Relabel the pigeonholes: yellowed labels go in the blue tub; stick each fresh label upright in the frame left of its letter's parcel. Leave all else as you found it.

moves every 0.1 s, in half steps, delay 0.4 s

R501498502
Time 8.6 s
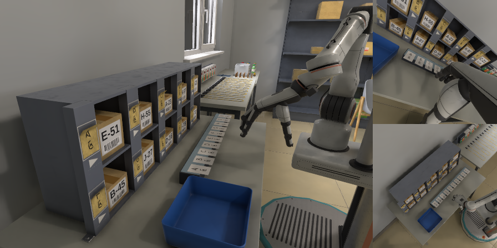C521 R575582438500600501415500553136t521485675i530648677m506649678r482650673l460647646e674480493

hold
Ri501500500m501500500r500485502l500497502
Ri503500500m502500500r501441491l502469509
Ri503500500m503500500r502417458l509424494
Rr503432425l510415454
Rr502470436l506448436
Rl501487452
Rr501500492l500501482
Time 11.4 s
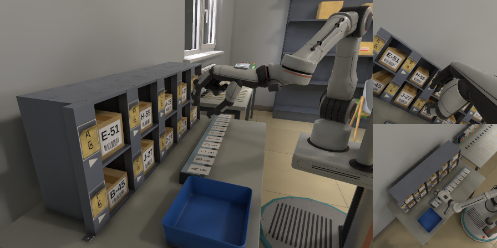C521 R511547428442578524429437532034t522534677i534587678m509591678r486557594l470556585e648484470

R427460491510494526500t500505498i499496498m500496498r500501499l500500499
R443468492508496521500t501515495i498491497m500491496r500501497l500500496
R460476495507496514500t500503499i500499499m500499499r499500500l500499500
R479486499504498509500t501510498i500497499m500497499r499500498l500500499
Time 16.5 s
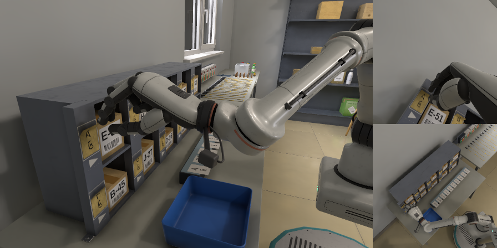C521 R462541362420553529450415518004t521554677i534579678m509579678r486557594l469555585e614498394

R465506510500502500500
R463504511
R469504508
R477502507
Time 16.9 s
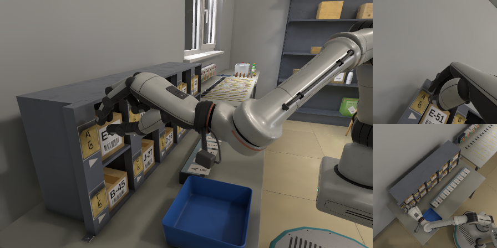C521 R459542363420553529450415518004t521554677i534579678m509579678r486557594l469555585e612500394

R488506503
R494512505
R494518505
R495520504i501504502m501504502
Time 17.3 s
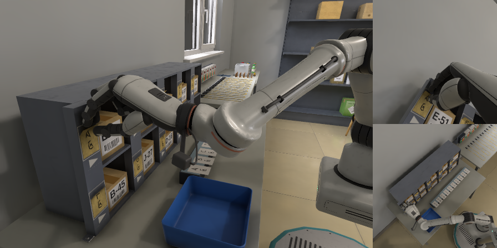C521 R452543364421553530450415519002t521554677i533577677m508577677r486557594l469555585e607504393

R502522504
R505524502i500504502m501503501
R504526503
R501520502t500504500i500499500m500499499
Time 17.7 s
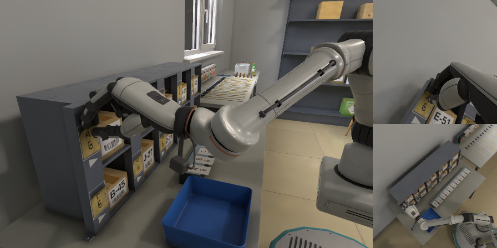C521 R452544364420552529452414518003t521554677i533577677m509578677r486557594l469555585e606505392

R502512504t500506500m499498500
R499510503t501504499i500496499m499497499
Rt502513495i498491497m499492497r500500497l501501498
Rt503524489i497485494m499487493r500500496l501501496
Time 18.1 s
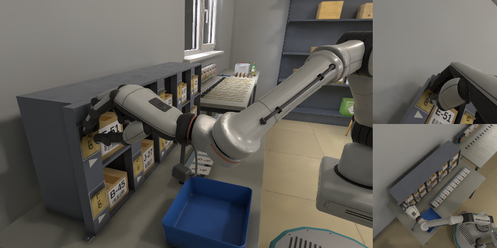C521 R453548364420552529451415519005t521554677i533580679m510581678r486557594l469555585e606505392

Rt504533484i496481492m499483491r500500496
Rr500500496l501501496
R505506502r500500496l501501497
R513504498t504529486r500501496l501501497
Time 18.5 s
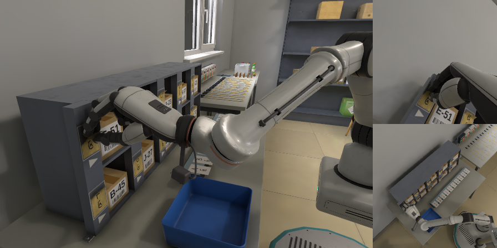C521 R452549364420553529451415519000t522560675i533578678m509578678r486557591l470556582e606506392

R523494493r500501496l500501497
R537492489
R550496489499500498500r499501496l500501497
R565510497496500491500
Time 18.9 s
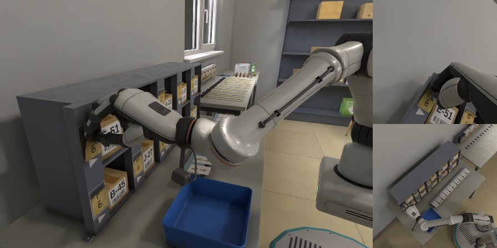C521 R453550364420553529450415518000t522562675i534577678m509578677r486557586l470557578e606505392

R576530506494500483500r499501497l500501497
R583544511492500475500
R587550514490502469500t503529486r500502498
R589554515486502467500
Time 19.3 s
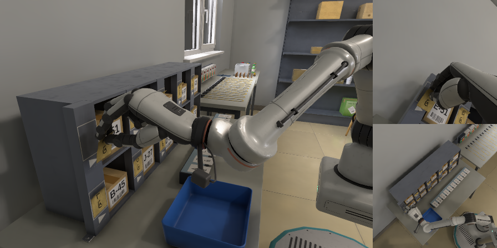C521 R463550362422555528448417519000t522562675i534577678m509578677r486558582l469559574e613500393

R588554513486500467500
R587554514488500466500
R587554514488500466500
R587554514488500466500
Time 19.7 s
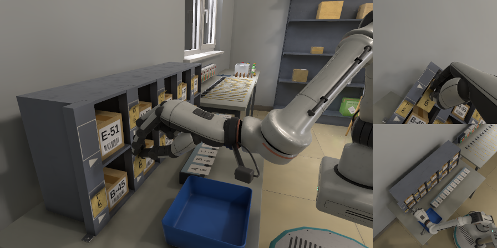C521 R483562365434571524433430525000t522562675i534577678m509578677r486560580l469559573e625491398

R582554514489500468500
R566556513491500476500
R551562509494500483500
R536566505
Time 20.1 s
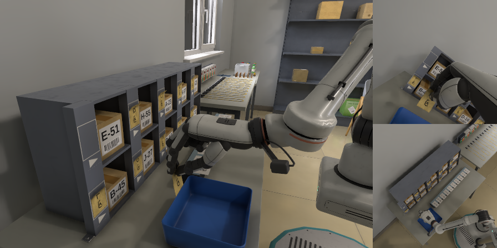C521 R502575368453587517419450530000t522562675i534577678m509578677r486560580l469559572e635485404

R522568505t502522491i497486494m499488494r500501499
R511556504t501507497i499495498m500496498r500501500
R505540502t500499500i500501500m500501500r500499500
R503522501t500499500m500501500r500499500
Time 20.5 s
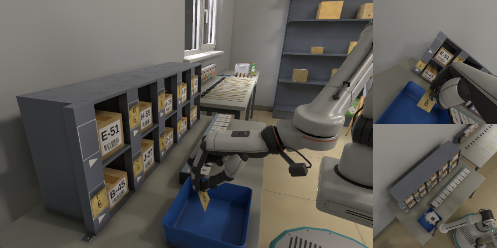C521 R514589370464592513413462532000t522562675i534577678m509578677r486560580l469559572e637484406

R501508502t500499500i500502500m500502500
R501500502t500498500i500502500m500502500
Rt500493500i500506500m500506500r500500502l500499502
Rt500488501i500507500m500507500r500497504
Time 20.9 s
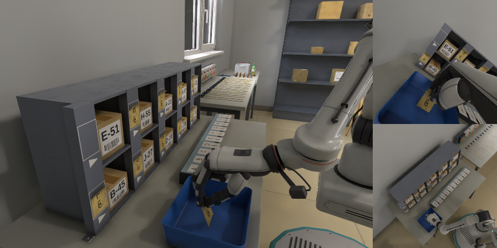C521 R516599370464592513413462532000t522560675i534579678m509580678r486560580l469559572e634486403

Rm500505500r500498508l501497507
Rt500493501r500499506l501498505
Rr500500504
R499494503r500500503l500500502
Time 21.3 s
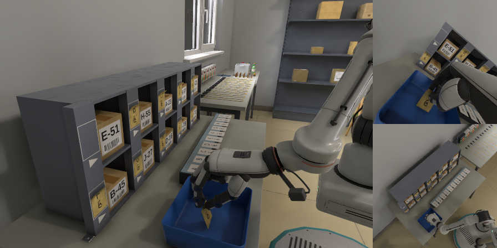C521 R516599370464593513413462532010t522553675i534584678m509585678r486558582l469558574e634486403

R491482504r500500503l500500502
R480470505t500502500i500496500m500497500r499500505l501499505
R461464503500500504500t500504500i500495500m500496500
R444464498503502510500i499494500m500495500r500500503
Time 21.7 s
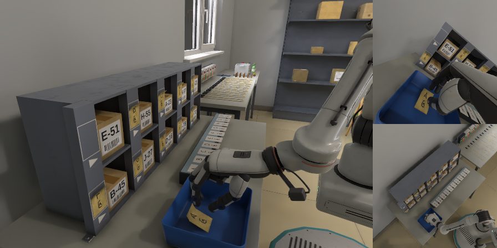C521 R515599370464593513413462532019t522546676i534587678m509587678r486557589l469556579e634486403

R431474491508502521500t500503500i499496500m500495500
R425480487512500530500t500503500
R424486485514500533500t500503500
R424486485512500534500i500498499m499499499r500500499
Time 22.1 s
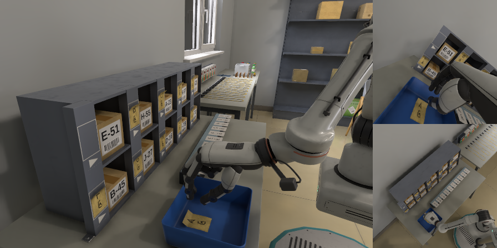C521 R507592370462591514414459532012t522549676i534582678m509583678r486557594l470555584e632487403

R422488485512500534500t501510497i499494498m499494498r500500497l500501497
R422486486513500536500t500501500i500499500m500499500r499500500l500501500
R424488485512500534500t500507498i500497499m500497499r500500498l500500499
R429490486511498532500t499496502i501503501m500503502r500500502l500500502
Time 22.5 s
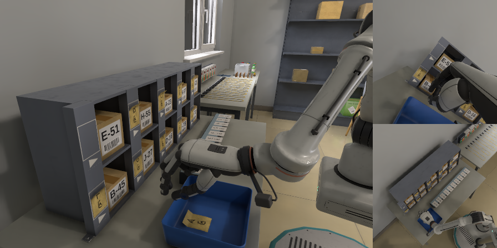C521 R489588367443579522426439528005t522553676i533579678m509580677r486557594l470555584e620494395

R435492489509498529500
R445494496508500521500
R449498500m500501500
R453502503500498504500
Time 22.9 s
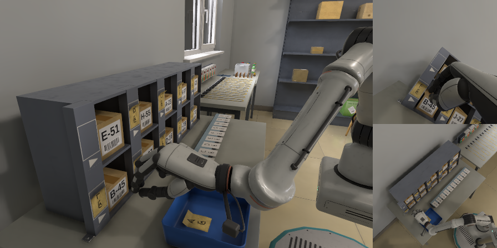C521 R471584363426561528442421522000t522558675i533576677m509577677r486557592l469556583e607507388

R465504506
R476506505
R488504503
R496500502
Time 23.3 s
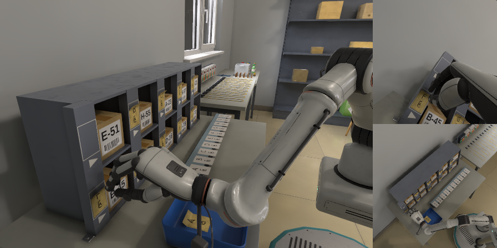C521 R458584363421554530449416519004t521554677i534579678m509579678r486557594l469556585e599516386

R501498502
hold
hold
hold
